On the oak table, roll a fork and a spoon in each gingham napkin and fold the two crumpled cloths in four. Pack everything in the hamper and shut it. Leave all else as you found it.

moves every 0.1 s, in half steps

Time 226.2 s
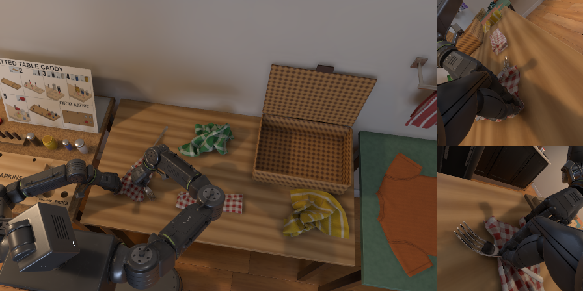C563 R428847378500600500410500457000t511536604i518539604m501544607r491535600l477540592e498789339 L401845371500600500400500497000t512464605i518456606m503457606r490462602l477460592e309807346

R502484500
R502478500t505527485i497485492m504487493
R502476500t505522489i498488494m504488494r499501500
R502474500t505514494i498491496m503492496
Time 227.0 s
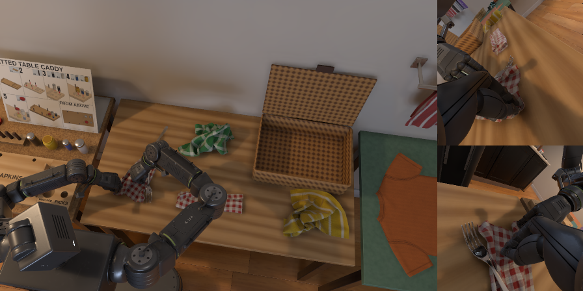C563 R429840379500600500410500456000t511542602i517539604m503543606r490540601l477544592e499786339 L401845371500600500400500497000t512464605i518456606m503457606r490462602l477460592e309807346

R502484500t505521488i498488494r500498499
R502488500t504513493i499492496m501493496r500499500
Rt503503498i501498499m502496498r500502500
R500496498t501495501i501502501m502498499r500503501
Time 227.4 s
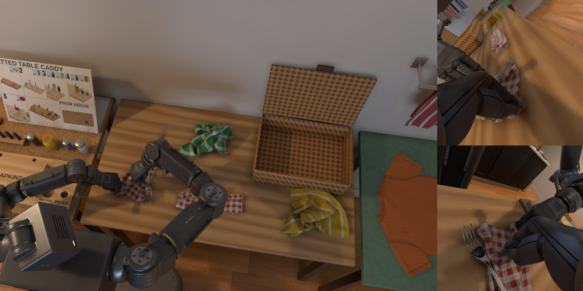C563 R429839379500600500410500457000t511543601i518538604m502543606r490540601l477544592e500785340 L401845371500600500400500497000t512464605i518456606m503457606r490462602l477460592e309807346

hold
Rt500496501i501502501
hold
R500500496500502500500t499497500
R504502494500506500500i501502500
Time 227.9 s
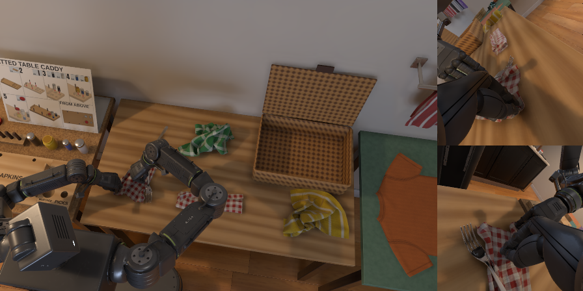C563 R429839379500600500410500457000t511541601i519539604m503543605r490541602l477544592e500785340 L401845371500600500400500497000t512464605i518456606m503457606r490462602l477460592e309807346

R507506488500512500500
R513510483500520500500i502503501e525498479
R517512479500526500500t498497500
R519514477500528500500
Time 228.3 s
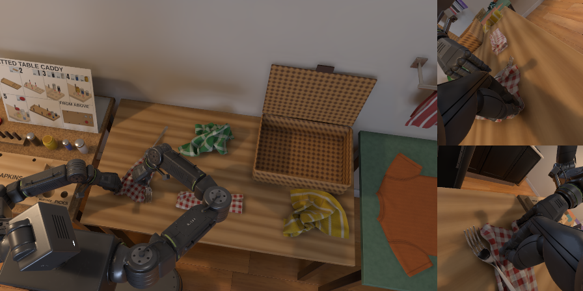C563 R431840377500600500406500467000t511540600i520538604m503542605r490541602l477544592e503785337 L401845371500600500400500497000t512464605i518456606m503457606r490462602l477460592e309807346

R519514477500530502500m500499500
R517516477500530502500
R517518477500530500500
R513520481500524500500i502504501
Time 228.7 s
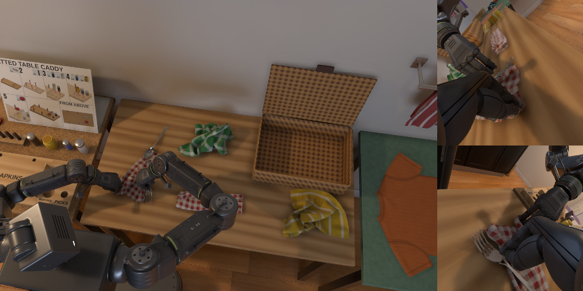C563 R434843373500600500401500483000t511539600i520538604m503542605r490541602l477544592e508785331 L401845371500600500400500497000t512464605i518456606m503457606r490462602l477460592e309807346

R511524485500516500500t497497500
R506526492
R502526494
R500522498i503505502
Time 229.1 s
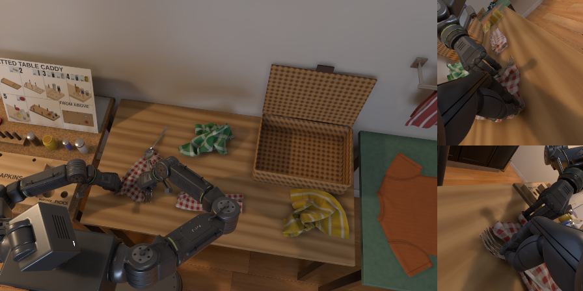C563 R435847372499600500401499488000t511539600i520537604m503542605r490541602l477544592e510787328 L401845371500600500400500497000t512464605i518456606m503457606r490462602l477460592e309807346

R500518498
Rt497498500
hold
Ri499500500m500501501
Ri498499500
